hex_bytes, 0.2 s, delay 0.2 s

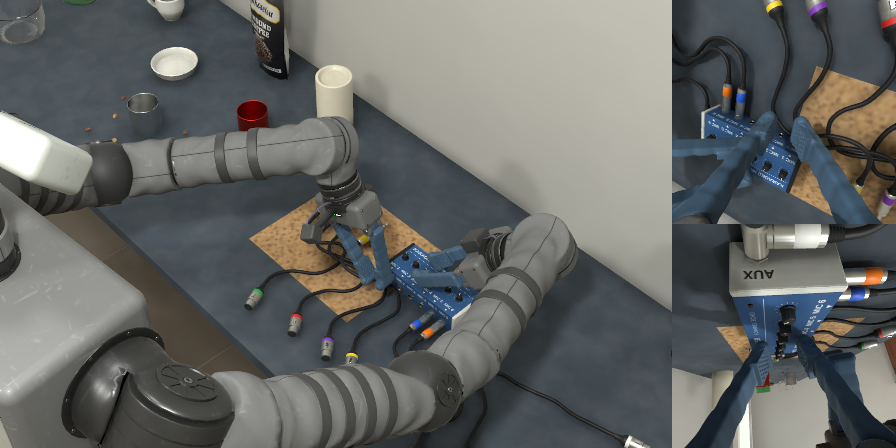R 118 1323 1175, -59 67 45, -60 1 -80, 28. L 31 1319 1159, 29 93 -20, -68 35 64, 17. Camera 2142, -2 72 70, 100 2 0

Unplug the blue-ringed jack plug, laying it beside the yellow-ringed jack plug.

8007FF800800800800C5B80178D92F84480F832DC1
